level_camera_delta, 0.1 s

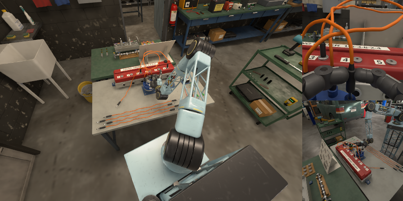R 7 798 892, -31 4 95, 95 -1 31, 7, tips 0 -18 157, 30 94 176, 0 12 160, -30 95 176. Base. Camera 975, 0 81 59, 100 0 0

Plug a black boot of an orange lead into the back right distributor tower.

R500507500500500500493t500518489i500500499m500470478r500500500 B500500500
